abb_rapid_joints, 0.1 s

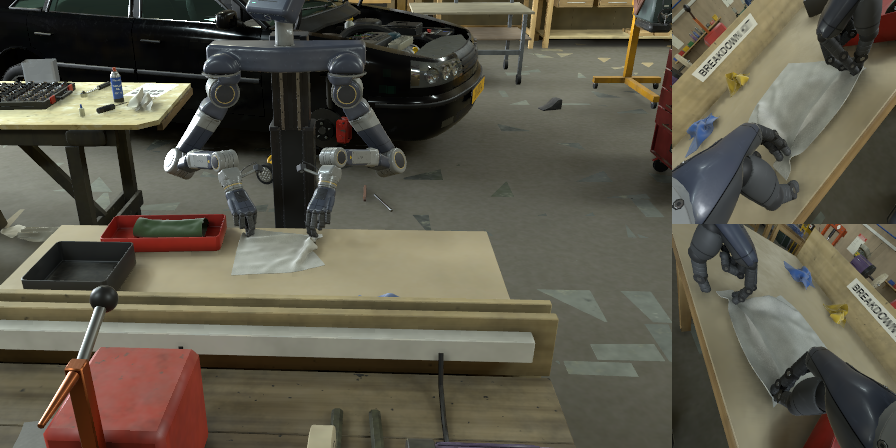R joints 71 32 -102 114 27 -67 8, 408 -91 839, 0 0 -100, 82 57 0, 0, tips 15 41 125, 26 46 124, 8 51 125, -10 43 56, -22 42 51. L joints 89 28 -119 121 12 -70 22, 385 121 837, 0 0 -100, -95 32 0, 36, tips 15 -21 124, 24 -72 125, 6 -72 125, -10 -40 66, -22 -40 59. Torso joints 591. Base. Camera 2263 274 1744, -90 -4 -43, -4 100 -1
T_ROB_R: MoveAbsJ [70.5,32.4,-102.5,113.7,27.3,-66.6,8.4], vmax, fine, tool0;
T_ROB_R: g_MoveTo 0.0;
T_ROB_R: Set_thumb [15.0,41.4,124.8];
T_ROB_R: Set_index [25.7,46.1,124.3];
T_ROB_R: Set_middle [8.4,51.4,124.9];
T_ROB_R: Set_ring [-9.8,42.6,55.7];
T_ROB_R: Set_little [-22.0,41.7,50.9];
T_ROB_L: MoveAbsJ [89.3,27.9,-118.7,120.5,11.7,-70.0,21.6], vmax, fine, tool0;
T_ROB_L: g_MoveTo 36.2;
T_ROB_L: Set_thumb [15.2,-21.2,123.9];
T_ROB_L: Set_index [23.7,-72.2,125.1];
T_ROB_L: Set_middle [6.1,-72.4,125.4];
T_ROB_L: Set_ring [-10.1,-40.0,66.4];
T_ROB_L: Set_little [-21.7,-39.6,59.3];
Set_torso [590.7];
Set_base [0.0,0.0,0.0];

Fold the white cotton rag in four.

T_ROB_R: Set_thumb [18.8,70.8,110.4];
T_ROB_R: Set_index [19.3,35.4,119.1];
T_ROB_R: Set_middle [4.6,38.0,117.4];
T_ROB_R: Set_ring [-9.9,42.1,55.9];
T_ROB_R: Set_little [-21.6,41.7,50.9];
T_ROB_L: MoveAbsJ [89.5,28.1,-119.2,120.4,11.6,-69.5,21.9], vmax, fine, tool0;
T_ROB_L: Set_thumb [15.3,-21.0,123.9];
T_ROB_L: Set_index [23.7,-72.6,125.1];
T_ROB_L: Set_middle [6.1,-72.9,124.8];
T_ROB_L: Set_ring [-10.1,-40.0,65.8];
T_ROB_L: Set_little [-21.2,-39.6,58.5];
Set_base [0.1,-0.2,0.0];
